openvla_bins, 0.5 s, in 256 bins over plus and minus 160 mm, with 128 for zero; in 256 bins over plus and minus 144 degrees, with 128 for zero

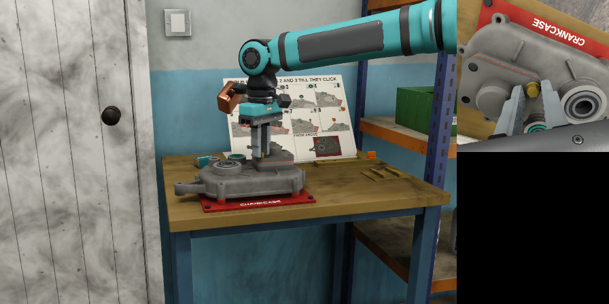R 80 -3 972, 2 97 26, -70 20 -69, 22. Camera 360, -2 -97 -25

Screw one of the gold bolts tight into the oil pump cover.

128 128 128 127 77 115 50
